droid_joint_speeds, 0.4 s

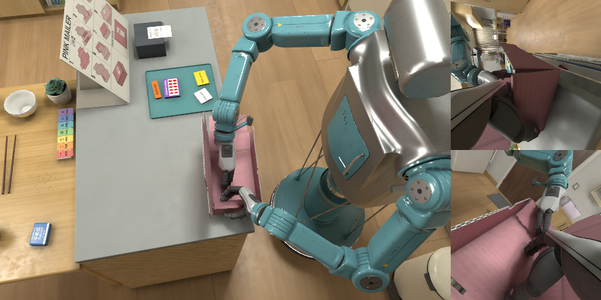R joints 81 29 -95 91 86 -41 -30, 496 -29 838, 13 -2 -99, 8 100 -1, 81, tips 15 -1 124, 21 94 125, 5 95 125. L joints 23 26 -27 112 48 -58 -77, 511 101 857, 71 -7 -70, 10 100 0, 35, tips 16 -22 124, 20 -74 125, 5 -70 125. Torso joints 286. Base. Camera 612 421 1907, -11 -44 -89, -98 18 4

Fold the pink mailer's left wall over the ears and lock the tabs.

[0.00, 0.00, 0.00, 0.00, 0.00, 0.00, 0.00, 0.32, 0.000, 0.000, 0.000, 0.000, 0.000, 0.000, 0.000, 0.000, 0.000, -0.11, 0.01, -0.03, -0.05, -0.05, 0.23, -0.14, 0.56, 0.000, 0.006, 0.000, 0.003, -0.005, 0.000, 0.000, -0.007, 0.000, 0.000, 0.000, 0.000, 0.000]
